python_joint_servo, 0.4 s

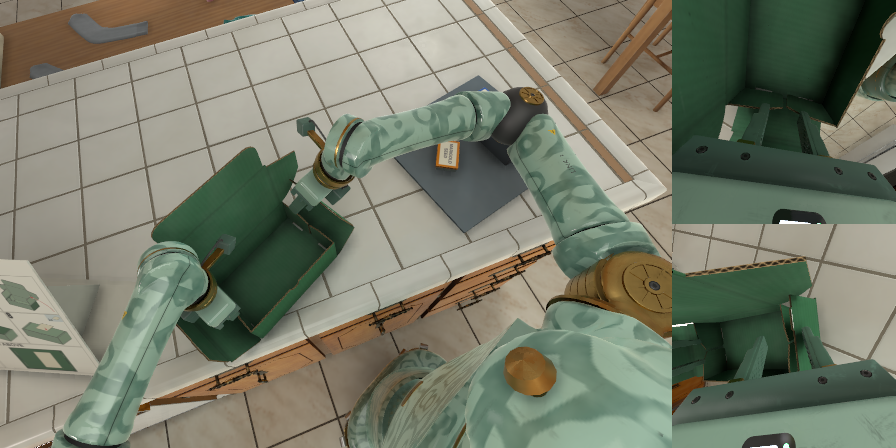R joints 93 39 -77 109 101 -93 92, 536 -106 1057, 39 26 -88, 15 -96 -22, 50. L joints 94 33 -83 96 125 -115 15, 506 141 1004, 2 -1 -100, -100 -6 -2, 40. Torso joints 321. Base. Camera 236 65 1648, 33 -27 -91, -71 -71 -5
right.servo_j([1.629, 0.681, -1.345, 1.900, 1.769, -1.618, 1.602])
right.gripper.move(0.050)
left.servo_j([1.649, 0.570, -1.457, 1.673, 2.189, -2.013, 0.258])
left.gripper.move(0.040)
torso.move(0.321)
base.move(0.000, 0.000, 0.000)

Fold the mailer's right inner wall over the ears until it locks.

right.servo_j([1.520, 0.863, -1.170, 1.731, 2.166, -1.515, 1.179])
right.gripper.move(0.059)
left.servo_j([1.633, 0.569, -1.458, 1.673, 2.164, -2.003, 0.253])
